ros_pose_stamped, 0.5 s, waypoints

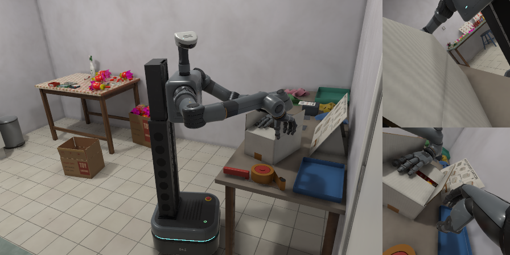R 561 -270 211, 5 7 -100, 66 75 9, 50, tips 17 13 123, 27 80 125, 6 80 125, -16 81 121. L 509 -23 107, -28 -36 -89, 54 70 -46, 62, tips 24 -69 91, 33 -142 97, 6 -153 101, -22 -147 94. Base. Camera 326 -1570 820, -15 90 -40, 99 14 -5
right_pose: {position: {x: 0.5606, y: -0.2696, z: 0.2106}, orientation: {x: 0.353, y: 0.934, z: 0.043, w: 0.011}}
right_gripper: {position: 0.0501}
right_thumb: {thumb_x: 0.0169, thumb_y: 0.0133, thumb_z: 0.1234}
right_index: {index_x: 0.0266, index_y: 0.0800, index_z: 0.1249}
right_middle: {middle_x: 0.0056, middle_y: 0.0798, middle_z: 0.1248}
right_ring: {ring_x: -0.0156, ring_y: 0.0805, ring_z: 0.1211}
left_pose: {position: {x: 0.5088, y: -0.0232, z: 0.1069}, orientation: {x: -0.315, y: -0.919, z: 0.224, w: 0.077}}
left_gripper: {position: 0.0617}
left_thumb: {thumb_x: 0.0239, thumb_y: -0.0695, thumb_z: 0.0906}
left_index: {index_x: 0.0332, index_y: -0.1422, index_z: 0.0973}
left_middle: {middle_x: 0.0056, middle_y: -0.1531, middle_z: 0.1010}
left_ring: {ring_x: -0.0222, ring_y: -0.1469, ring_z: 0.0941}
base: {forward: 0.0000, left: 0.0000, turn_left: 0.000}

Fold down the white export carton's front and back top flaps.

right_pose: {position: {x: 0.6436, y: -0.1773, z: 0.2319}, orientation: {x: 0.400, y: 0.916, z: -0.001, w: -0.003}}
right_thumb: {thumb_x: 0.0173, thumb_y: 0.0131, thumb_z: 0.1235}
right_index: {index_x: 0.0268, index_y: 0.0801, index_z: 0.1242}
right_middle: {middle_x: 0.0056, middle_y: 0.0795, middle_z: 0.1248}
right_ring: {ring_x: -0.0157, ring_y: 0.0804, ring_z: 0.1210}
left_pose: {position: {x: 0.5078, y: -0.0228, z: 0.0950}, orientation: {x: -0.313, y: -0.916, z: 0.236, w: 0.085}}
left_gripper: {position: 0.0621}
left_thumb: {thumb_x: 0.0245, thumb_y: -0.0686, thumb_z: 0.0916}
left_index: {index_x: 0.0334, index_y: -0.1403, index_z: 0.0992}
left_middle: {middle_x: 0.0056, middle_y: -0.1530, middle_z: 0.1011}
left_ring: {ring_x: -0.0221, ring_y: -0.1470, ring_z: 0.0943}
